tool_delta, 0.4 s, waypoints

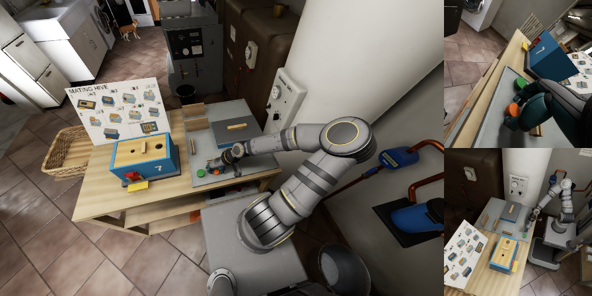R -28 664 331, 1 100 0, -99 1 10, 32, tips 13 16 104, 18 61 105, 3 61 105. Base. Camera 694, 0 82 58, 100 0 0

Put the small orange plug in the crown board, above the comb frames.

R500500500500500500489t500505500i500494500m500495500 B500500500
